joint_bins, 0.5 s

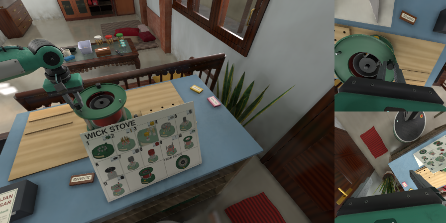R joints 164 71 -126 110 -57 115 -140, 390 -426 543, 0 0 -100, 0 100 0, 110. L joints 104 61 -105 105 95 -86 63, 566 360 255, 0 1 -100, -35 94 1, 21. Torso joints 686. Base. Head 0 47. Camera 134 0 677, 68 0 -73, 0 -100 0

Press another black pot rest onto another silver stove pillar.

128 128 128 128 128 128 128 255 123 127 121 128 123 138 128 0 129 128 128 128 128 128
